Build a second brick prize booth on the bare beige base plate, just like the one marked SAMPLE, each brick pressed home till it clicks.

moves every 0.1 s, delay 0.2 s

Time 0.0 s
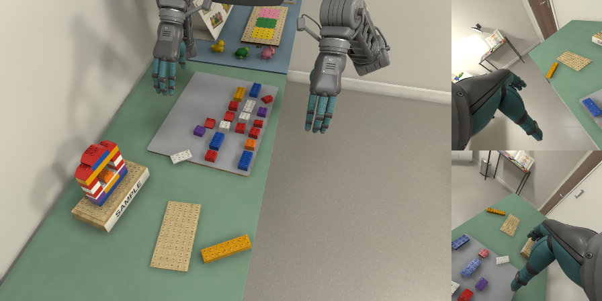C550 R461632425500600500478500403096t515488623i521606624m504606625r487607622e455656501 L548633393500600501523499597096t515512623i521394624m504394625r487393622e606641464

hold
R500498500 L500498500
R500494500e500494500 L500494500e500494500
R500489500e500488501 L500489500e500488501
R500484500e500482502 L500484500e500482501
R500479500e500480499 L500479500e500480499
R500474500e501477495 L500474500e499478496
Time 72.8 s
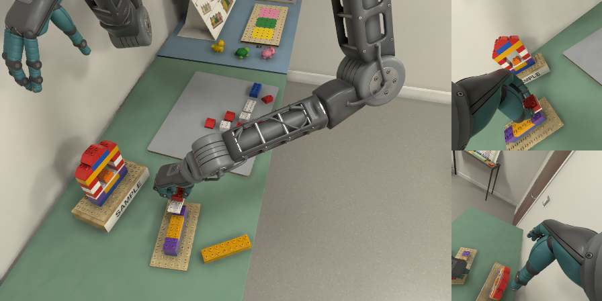C550 R424582367500600500454500411096t515488623i521606624m504606625r487607622e434606441 L465676359500600499598500483025t514474624i522434625m504434625r490457555e567600381

L500506500
L500503501499500500500
L500500500
hold
hold
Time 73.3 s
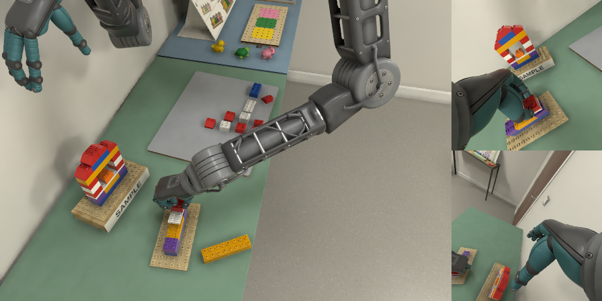C550 R423582367500600500454500411096t515488623i521606624m504606625r487607622e434606441 L465680356500600499599500484025t513474624i522434625m504434625r490457555e566600381

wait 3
L500503500502499500500
L499506500503498499500
L499507500502497499500
L499506500501498500500
L500504501
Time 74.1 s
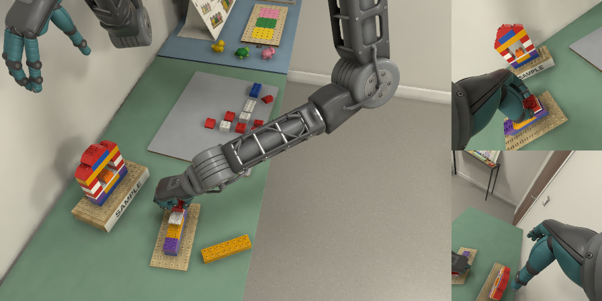C550 R424582367500600500454500411096t515488623i521606624m504606625r487607622e434606441 L465681356500600501599500485025t513474624i522434625m504434625r490457555e565600381

L500503500
L501505500
L502507499
L503509499
L504510499
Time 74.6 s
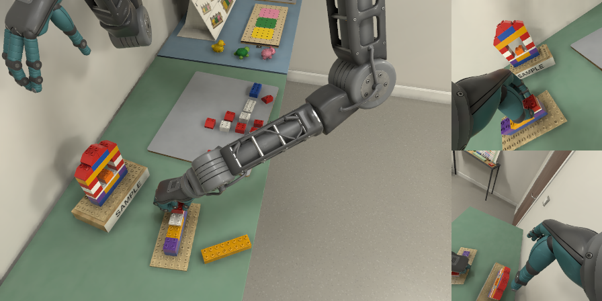C550 R423582367500600500454500411096t515488623i521606624m504606625r487607622e434606441 L464683356500600502599500487025t513474624i522434625m504434625r490457555e564601381

L504512499
L505513498t506460482
hold
L505512499
hold
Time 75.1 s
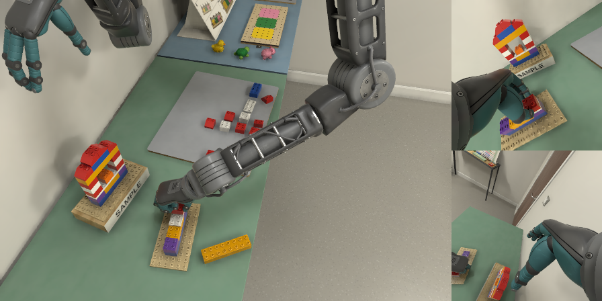C550 R423582367500600500454500411096t515488623i521606624m504606625r487607622e434606442 L464684356499600502599501487025t514474624i522434625m504434625r490457555e564601381

hold
L503506500t502479493i499510497m501511496
L501501500t500499500i500500501m500501500
L500500500t500502500i500498500m500498500
L500500500t500504500i500496500m499496500
L500495500t500507500i500493500m500493500r500501503
L501488502t501506500i501492500m501493500r500501505
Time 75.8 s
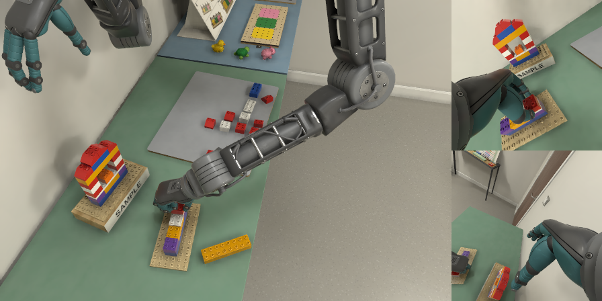C550 R423582367500600500454500411096t515488623i521606624m504606625r487607622e434606441 L464684356500600502599500487029t514477624i523432625m505432625r490457555e564601381

L505482512t501503500i501497500m501496500r500501505
L511482526500502500500t501499500m501499500r500501505
L516487541500504500500r500501505
L519493549500505500500r500501505
L521497553500505500500r500501503e524493525
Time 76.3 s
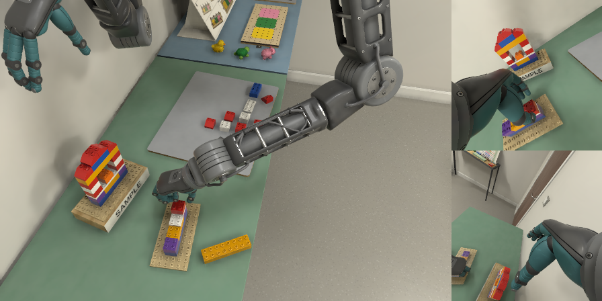C550 R423582367500600500454500411096t515488623i521606624m504606625r487607622e434606441 L467676363500600502599500485041t515481624i524426625m506426625r490459562e572599385

L521498553500505500500
L521500553499505500500
L520502553499506500500
L520507553500506500500
L519511548500505500500
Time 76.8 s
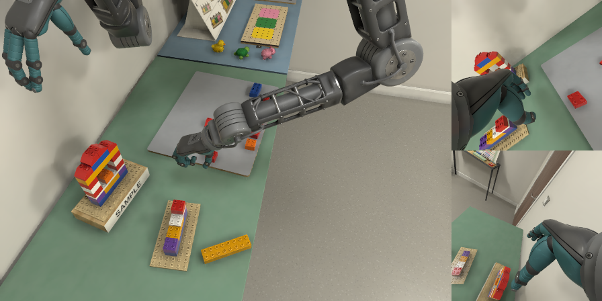C550 R423582367500600500454500411096t515488623i521606624m504606625r487607622e434606441 L476675388500600501597500477039t515481624i524426625m506426625r490460566e581595395

L515517537500503500500
L510521525500502500500
L504520512
L501514503
L500507500
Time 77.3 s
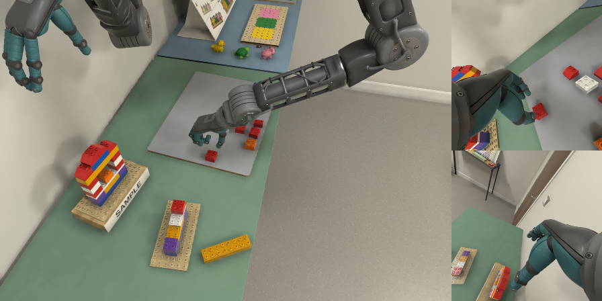C550 R423582367500600500454500411096t515488623i521606624m504606625r487607622e434606441 L484682411500600500595500470039t515481624i524426625m506426625r490460566e585593405

hold
hold
hold
L500504500
L501510500
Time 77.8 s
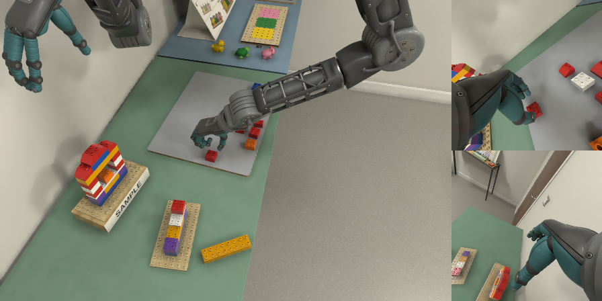C550 R423582367500600500454500411096t515488623i521606624m504606625r487607622e434606441 L484685411500600500595500470039t515481624i524426625m506426625r490460566e585593405

L500515500
L500517500
L500514500
L501509500t500496500i500505500m501504500
L500505500
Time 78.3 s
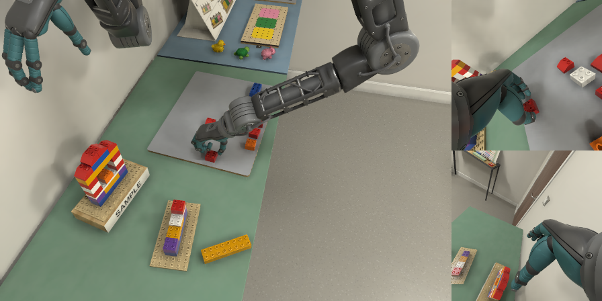C550 R423582367500600500454500411096t515488623i521606624m504606625r487607622e434606441 L484692411500600500595500470039t515481624i524426625m506426625r490460566e582595404

L500503500m500504500
Lt500497500i500505500m500504500
Lm500504500
L500500500t500497500i500502500m500504500
Lt500502500i500499500m500505500
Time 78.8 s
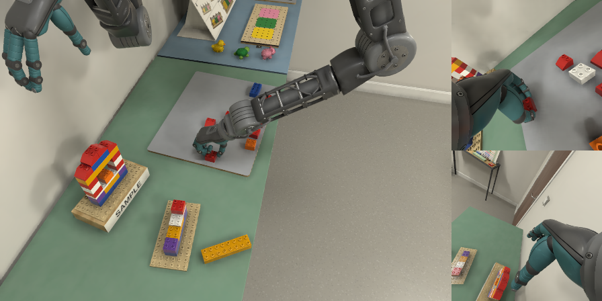C550 R423582367500600500454500411096t515488623i521606624m504606625r487607622e434606441 L484693411500600500595500470030t515477624i524433626m506432625r490460566e581596403

L500499500t501486497i499508498m500506498r500500499
L500494500t503470490i498515495m499512494r500500497e503498506
L501488500t504458483i497521493m499517492e506496507
L501479503t504461483m499517492r500500497e510493506
L504473506t505461483i497521492m499518492r500500497
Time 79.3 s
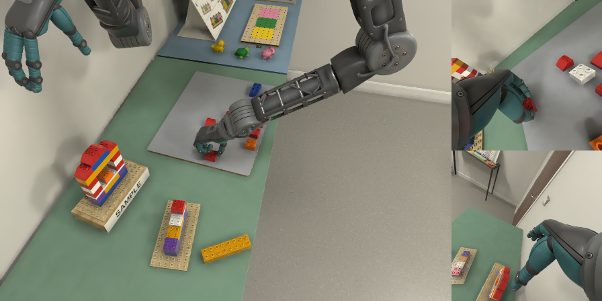C550 R423582367500600500454500411096t515488623i521606624m504606625r487607622e434606441 L484691412500600501595500470026t515475624i523434625m506434624r490460563e582595405

L512476520t505461483
L521484535i498522492r500500497
L526492545500501500500
L527497547r500499497
L528500548
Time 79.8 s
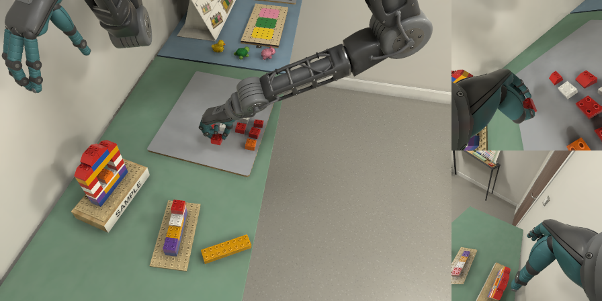C550 R423582367500600500454500411096t515488623i521606624m504606625r487607622e434606442 L492681424500600501595500469025t515474624i523434625m506434625r490460559e591587414

L529500549
L530500549t504461483r500499499
L529500548499501500500
L528501547
L526503545r500499499
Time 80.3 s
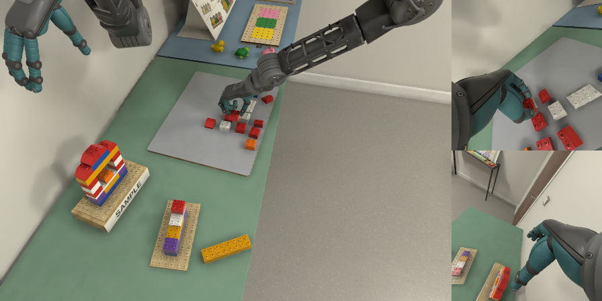C550 R423582367500600500454500411096t515488623i521606624m504606625r487607622e434606442 L506681450500600500595500469025t515474624i523434625m506434625r490458557e597576429

L522508537
L516512527
L508514514
L502512504
L500507500
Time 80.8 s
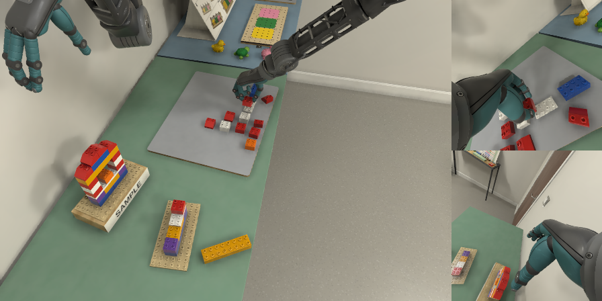C550 R423582367500600500454500411096t515488623i521606624m504606625r487607622e434606442 L515685467500600500595500468025t515474624i523434625m506434625r490457556e595570440

hold
hold
hold
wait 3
L501504502501500500500
L502508503
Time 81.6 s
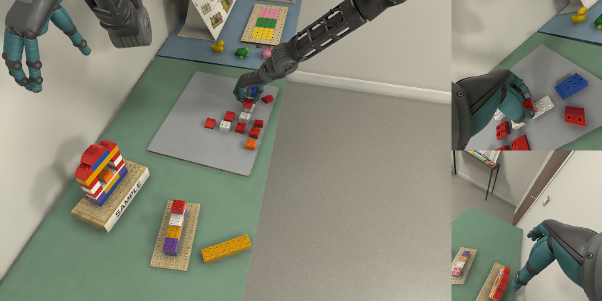C550 R423582367500600500454500411096t515488623i521606624m504606625r487607622e434606442 L515687467500600500595500468025t515474624i523434625m506434625r490457556e594571440

L502509503501499499500
L500507502
L500505501
L500504500
L500504499
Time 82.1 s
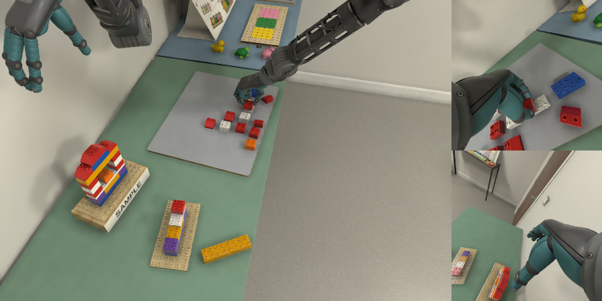C550 R423582367500600500454500411096t515488623i521606624m504606625r487607622e434606442 L516690468501600501595500469025t515474624i523434625m506434625r490457556e593574440

L500505498
L501507497
L501508496500500500500
L500509495
L501509495
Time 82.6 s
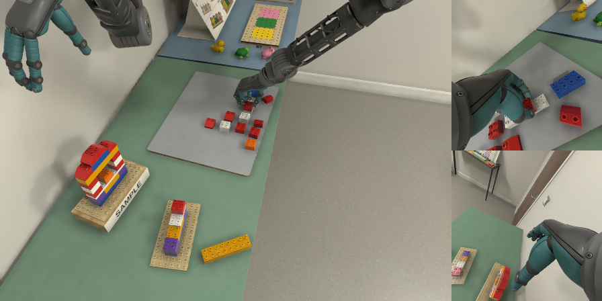C550 R424582367500600500454500411096t515488623i521606624m504606625r487607622e434606442 L516692468500600501595500469025t514474624i523434625m506434624r490457556e592575439

hold
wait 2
L500504498
L500499499
L500494500
L500488499
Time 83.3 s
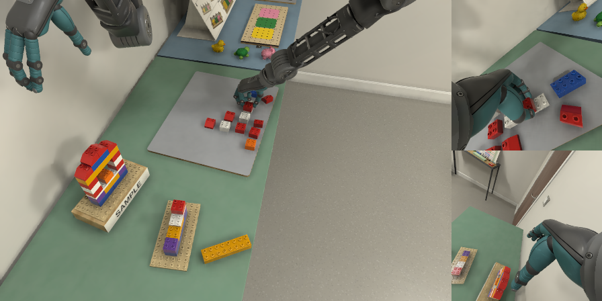C550 R424582367500600500454500411096t515488623i521606624m504606625r487607622e434606442 L516692468500600502595500469025t514474624i523434625m506434624r490457556e592575438

L498480496
L495475488
L488478473
L482484460500499500500e508505478
L478490452500498501500e504511474
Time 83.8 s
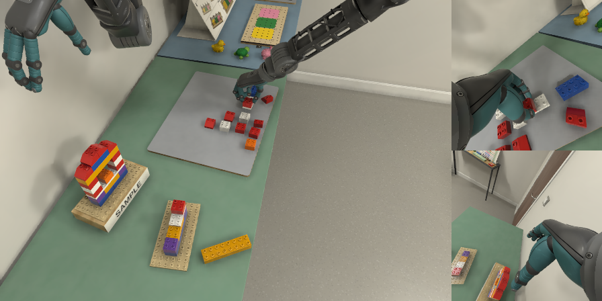C550 R423582367500600500454500411096t515488623i521606624m504606625r487607622e434606441 L515684466501600501595500469025t514474624i523434625m506434625r490457556e596571438

L478494450500498501500
L478495449500498500500
L477495449500497500500
L477495450500497500500
L478496450500498500500
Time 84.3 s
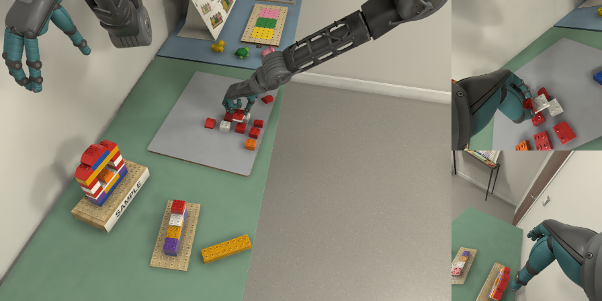C550 R423582367500600500454500411096t515488623i521606624m504606625r487607622e434606442 L504678439500600501596500472025t514474624i523434625m506434625r490457556e598578421

L478495449500498500500
L478495449500497500500e490514474
L478495450500497500500e488513476
L477495450500497501500e487513475
L478495449
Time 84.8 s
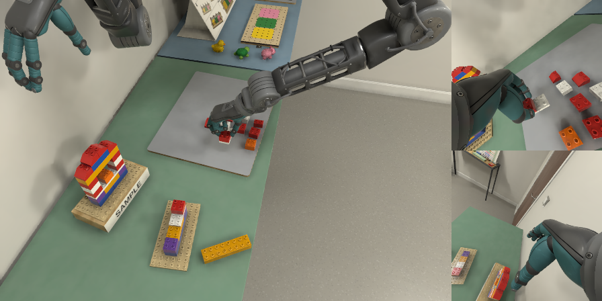C550 R423582367500600500454500411096t515488623i521606624m504606625r487607622e434606442 L493676412500600501597500477025t514474624i523434625m506434624r490457556e594586406

L478495449499498500500
L478495450499497500500
L478495451500497500500
L478495450500497500500
L477495449500497500500
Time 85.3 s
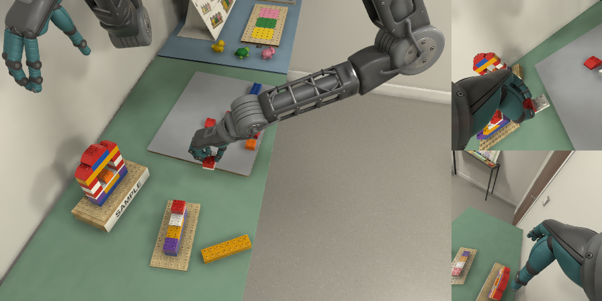C550 R423582367500600500454500411096t515488623i521606624m504606625r487607622e434606442 L482674386500600501598500481025t514474624i523434625m506434625r490457556e586591392

L477495450500497500500e476509478
L478496449e475508479
L478497450500498500500
L478499449500497500500
L479503451
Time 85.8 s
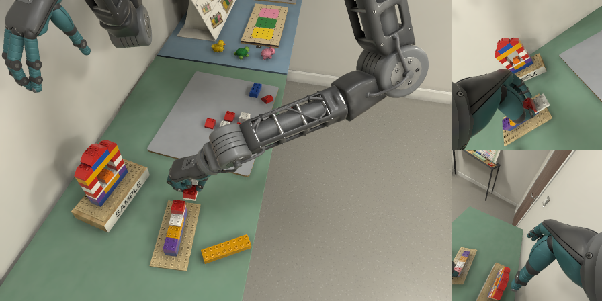C550 R423582367500600500454500411096t515488623i521606624m504606625r487607622e434606442 L471672359500600501599500485025t514474624i523434625m506434624r490457556e573596379

L480508455
L485514466499499500500
L490519478
L496518490
L499513496
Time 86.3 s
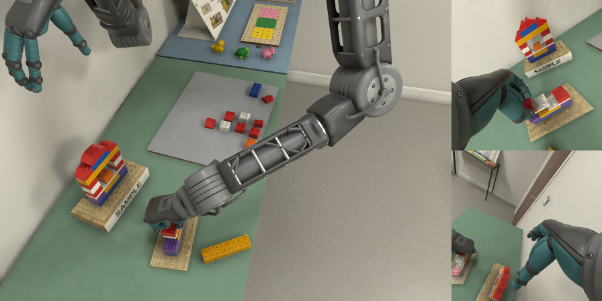C550 R423582366500600500454500411096t515488623i521606624m504606625r487607622e434606442 L462676336500600501599500488025t514474624i523434625m506434625r490457556e559598370

L501507500
hold
hold
hold
L500500500
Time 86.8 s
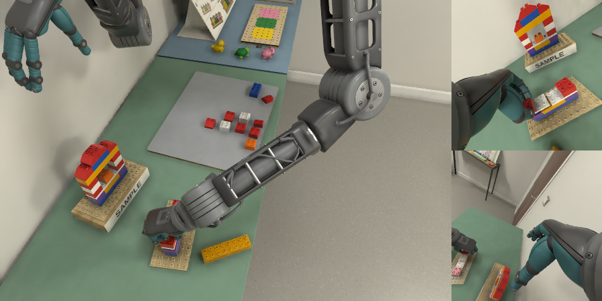C550 R423582367500600500454500411096t515488623i521606624m504606625r487607622e434606442 L462680335500600500599500488025t514474624i523434625m506434625r490457556e557598370

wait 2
L500502500501500500500
L500503501502499500500
L500504501502499499500
L500503501
L500503500501500500500
L500503500
